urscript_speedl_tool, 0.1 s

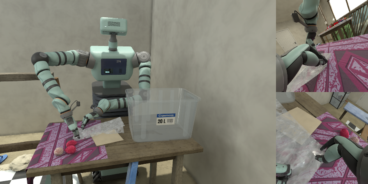R -325 487 947, 15 89 42, 43 32 -84, 11, tips 13 26 104, 11 62 106, 6 37 63. L -329 491 1049, -48 83 -29, 23 44 87, 0, tips 10 -40 104, 18 -37 104, 3 -41 107. Camera 1109, 0 24 97, 100 -2 0

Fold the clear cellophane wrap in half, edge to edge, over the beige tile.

speedl(in_tool([0.010, -0.060, -0.035, 0.00, 0.00, 0.00]), a=5) # right
rq_move(213) # right
set_thumb([0.000, 0.000, 0.000]) # right
set_index([0.006, -0.016, 0.010]) # right
set_middle([0.000, 0.000, 0.000]) # right
speedl(in_tool([0.000, 0.000, 0.000, 0.00, 0.00, 0.00]), a=5) # left
rq_move(255) # left
set_thumb([0.000, 0.000, 0.000]) # left
set_index([0.000, 0.000, 0.000]) # left
set_middle([0.000, 0.000, 0.000]) # left
